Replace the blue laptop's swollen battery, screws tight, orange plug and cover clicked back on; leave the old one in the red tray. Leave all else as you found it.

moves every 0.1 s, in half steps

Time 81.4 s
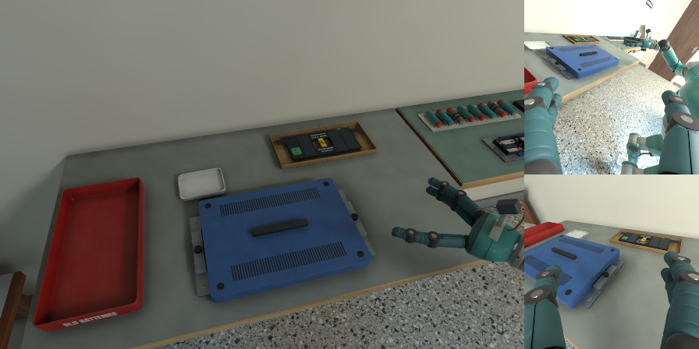C549 R576617336430525567569503572126t500425646i512574647m488574647e675632261 L458604244569522569572473436126t500575645i512426647m488426647e432657173

Rt500501500i500499500m500499500 Lt500499500i500501500m500501500
R500498500t500509500i500491500m500491500 L500498500t500491500i500509500m500509500
R500494500t500512500i500488500m500488500 L500494500t500488500i500512500m500512500
R500494500t500511499i500489499m500489499 L500494500t500489500i500511500m500511500
Rt500508499i500490499m500490499 Lt500492500i500511500m500511500
Rt500506500i500489500m500489500 Lt500493500i500511500m500511500
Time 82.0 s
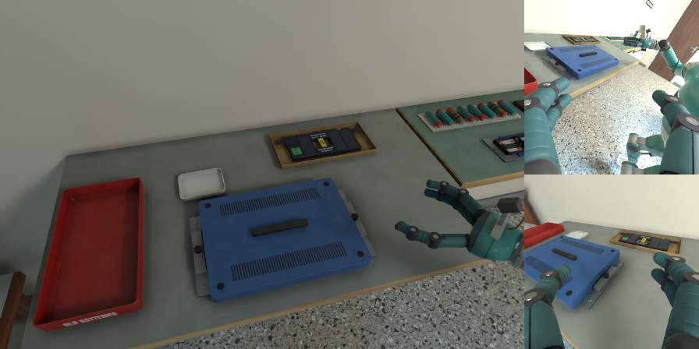C549 R576616336430525567569503572103t500439645i512559647m488559647e675632262 L458603244569522569572473436104t500561646i512440647m488440647e431657174

Rt500506500i500488500m500488500 Lt500494500i500511500m500511500
Rt500506500i500488500m500488500 Lt500494500i500511500m500511500
Rt500507500i500488500m500488500 Lt500494500i500511500m500511500
Rt500508500i500488500m500488500 Lt500493500i500511500m500511500
Rt500509500i500488500m500488500 Lt500492500i500511500m500511500
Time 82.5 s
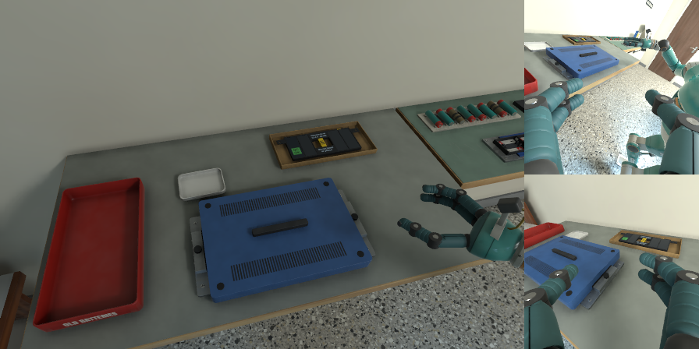C549 R576616336430525567569503572075t500449646i512541647m488541647e675632262 L458603244569522569572473436077t500552646i512457647m488457647e431657174

R500498500t500509500i500488500m500488500 L500498500t500491500i500512500m500512500
R500490500t500509500i500488500m500488500e495504502 L500490500t500491500i500512500m500512500e499490497
R500476500t500509500i500488500m500488500e491502505 L501476498t500491500i500512500m500512500e498476495
R501464498502500501500t500511500i500489500m500489500e489492506 L501464498t500490500i500513500m500513500e501464494
R503454499t500512500i500495500m500495500e490482507 L500456500502500501500t500488500i500506500m500506500e500454496
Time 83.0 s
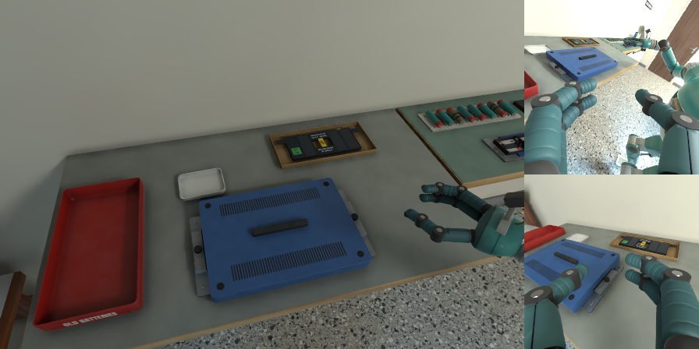C549 R576611336430524567569503572044t500463646i512524647m488524647e674632263 L458598244569522569572473436046t500538646i512475647m488475647e431652173

R500444500t500512500i500496500m500496500e490474513 L500446500t500488500i500506500m500506500e495446496
R500448500t500512500e491472509 L501448498t500487499e497448497
R500452500t500506498i500493498m500493498e494470504 L501452498t500493498i500507498m500507498e502452496
R503454499502500501500t500517494i500485495m500485495e494468499 L501456498t500483494i500514495m500514495e504454495
R503454499t500503500i500501500m500501500e496468500 L500456500502500501500t500497500i500499500m500499500e504454495
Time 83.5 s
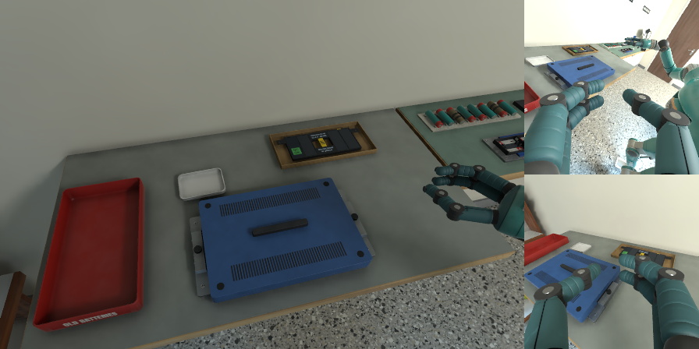C549 R576596336429523567569503572017t500480644i512514645m488514645e671623265 L458584243569522569572474436018t500521644i512485645m488485645e430638172

R500460500t500507498i500497499m500497499e496470500 L500460500t500494499i500502499m500502499e507458494
R500458500t500495503i500508503m500508503e494468499 L501460498t500504502i500493502m500493502e509456495
R501458498e495468498 L501460498t500503502e510454493
R501456498e494466499 L501456498e509452491
R500458500e493468497 L501458498e511452490
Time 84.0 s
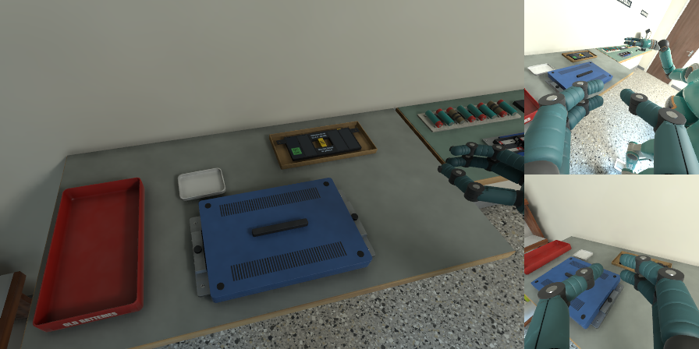C549 R576584335429523567569503572022t500480645i512519647m488519647e670615265 L458572243569521569572475436021t500520645i512482646m488482646e432625170

R502458501e491468496 L500458500e512450488
R502462501500502500500e491470496 L499462502e513450486
R500470500e489474495 L499470502e514454484
R497482501498500499500e486482492 L497480503498498499500e517460481
R498496505496500498500e485492493 L496494505496498498500e514472482
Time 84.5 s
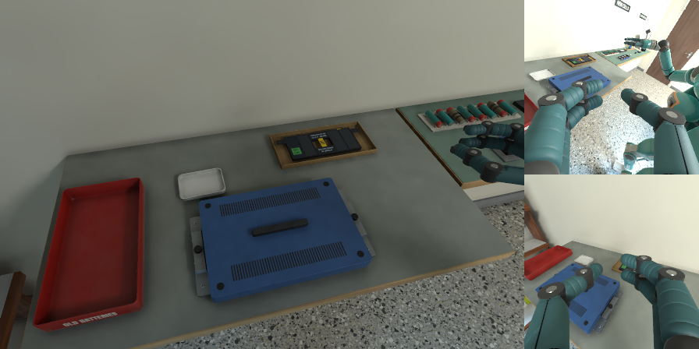C549 R576575335430523567569503572023t500480645i512519647m488519647e667607264 L458562243569521569572474436022t500521646i512481646m488481646e436612167

R498508505496500498500e490502498 L498506505e508488488
R499512502496500498500e496506500 L498510504
L500498500500500500500
R501490498
hold
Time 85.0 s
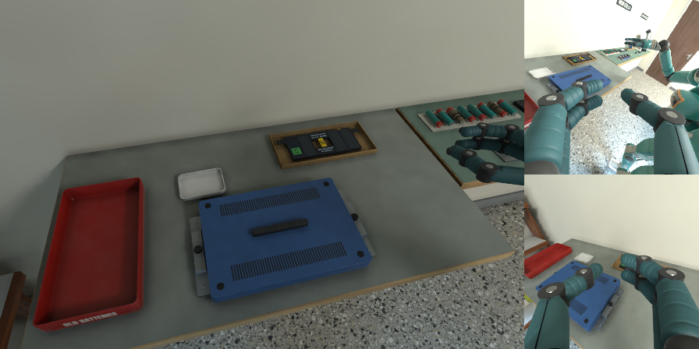C549 R576577336430525567569503572023t500480645i512519647m488519647e665608263 L458564244569522569572472437022t500521646i512481646m488481646e437611165

B502500499
B510500494
B522500487
B534500480
B545500474
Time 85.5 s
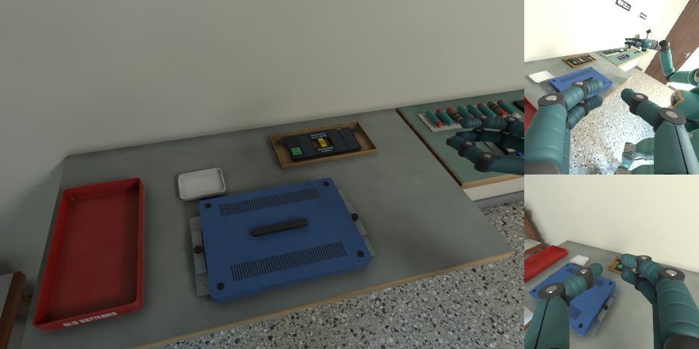C549 R577576342432525569572503569023t500480645i512519647m488519647e664608267 L456563254571522567570473434022t500521646i512481646m488481646e432611177

B554499469
B560499466
B563498464
B563498463
B560499465
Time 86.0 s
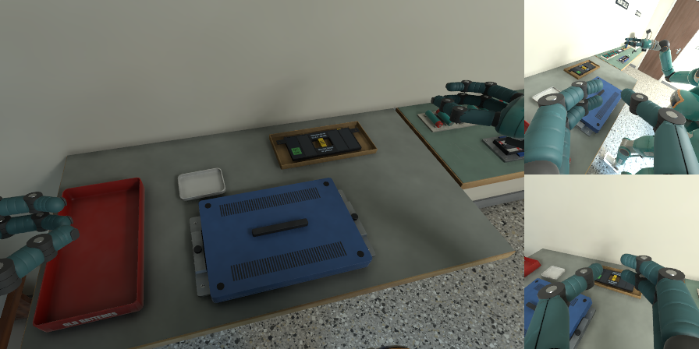C549 R582576368442525577580503560023t500480645i512519647m488519647e659608282 L450564297579522557561472426022t500521646i512481646m488481646e417611222

B556499468
B548499472
B538499477
B526500484
B514500492
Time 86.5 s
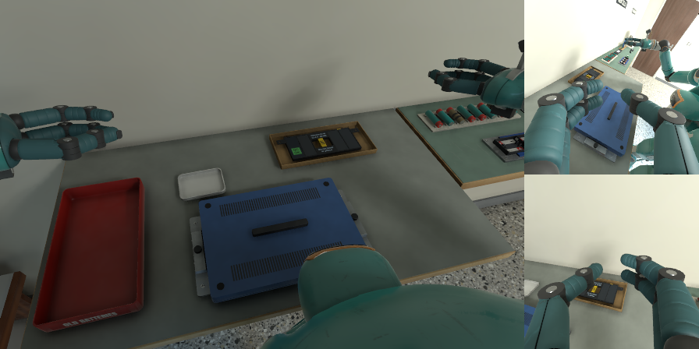C549 R589577387450525583586504551023t500480645i512519647m488519647e656608293 L451564330585522548553472420022t500521646i512481646m488481646e410611258

hold
hold
hold
hold
hold
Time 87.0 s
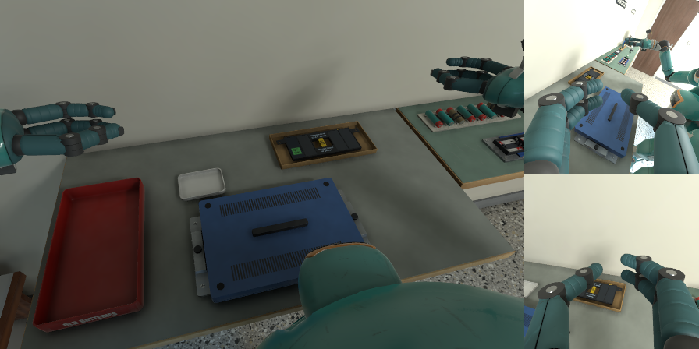C549 R589576387450525583586503551023t500480645i512519647m488519647e656608293 L451563329585522548553473420022t500521646i512481646m488481646e410611259

hold
hold
hold
R500500500 L500500500 E501509
E505533
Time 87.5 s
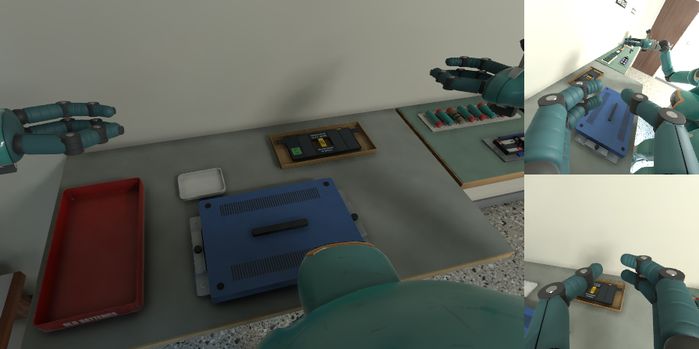C549 R589576387450525583586503551023t500480645i512519647m488519647e656608293 L451563330585522548553473420022t500521646i512481646m488481646e410611259

E510565
E515592
E517604
E515595
E510566
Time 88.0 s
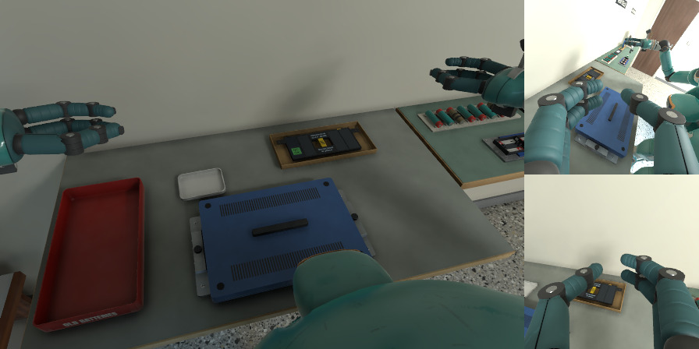C549 R589576387450525583586503551023t500480645i512519647m488519647e656608293 L451563330585522548553473420022t500521646i512481646m488481646e410611259

hold
hold
hold
hold
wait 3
L502500500
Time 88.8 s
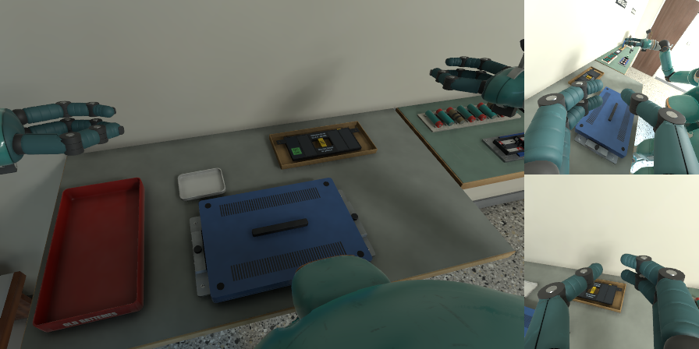C549 R589576387450525583586503551023t500480645i512519647m488519647e656608293 L451563330585522548553473420022t500521646i512481646m488481646e410611259

L505500503
L511498507499502504500e493490504
L518498511497504505500e488480505
L527500515497504505500e486476505
L533500518496504507500e484470506
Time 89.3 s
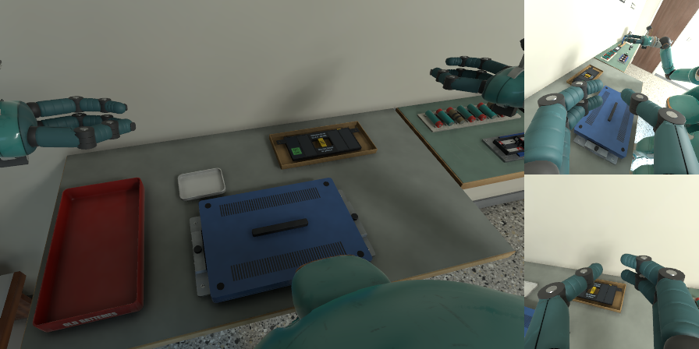C549 R589576387450525583586503551023t500480645i512519647m488519647e656608294 L455563332585526546552473419022t500521646i512481646m488481646e408607260

L536506519494506509500e481464510
L540508520491506510500e479458509
L542514523491504512500e478454507
L542520523491502512500e478448505
L537528524488502514500e479444503
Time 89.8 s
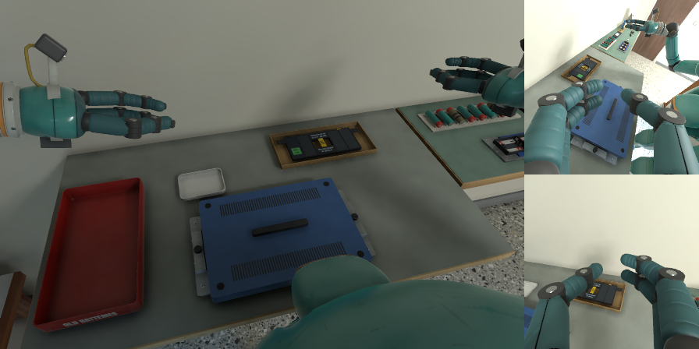C549 R589576387450525583586503551023t500480645i512519647m488519647e656608293 L466567338584538540551472419022t500521646i512481646m488481646e402596262

L532534522488500514500e477440501
L526542521486496513500e478438497
L518550519484494515500e479436493
L504550516486492515500e482432489
L492556515486488515500e483434484
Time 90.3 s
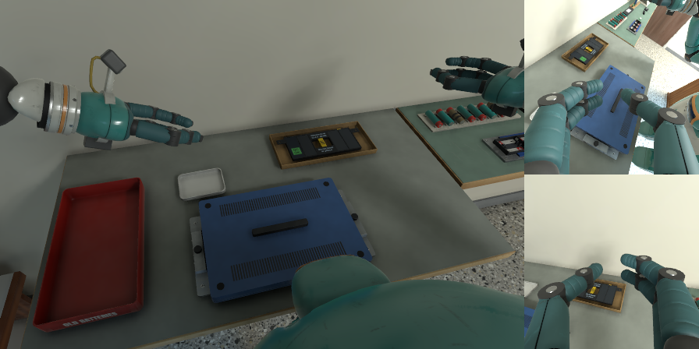C549 R589576387450525583586503551023t500480645i512519647m488519647e656608294 L472579344576554536558469424022t500521646i512481646m488481646e397578262

L480560514486484515500e486434480
L467560510486482513500e490434475
L455558505487480511500e491438469
L446558501489478512500e494442468
L437554497489476512500e496446466
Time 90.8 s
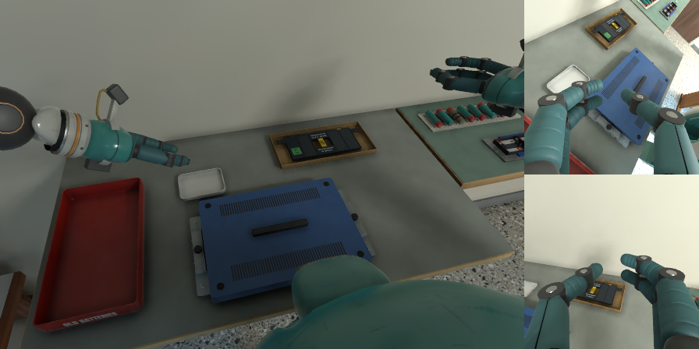C549 R589576387450525583586503551023t500480645i512519647m488519647e656608293 L462596346563567540573468440022t500521646i512481646m488481646e394561255

L432546493491476510500e500448467
L431542489492476508500e501454463
L432538485494476507500e501462461
L432534483494476507500e503464464
L438530483495478505500e504468468
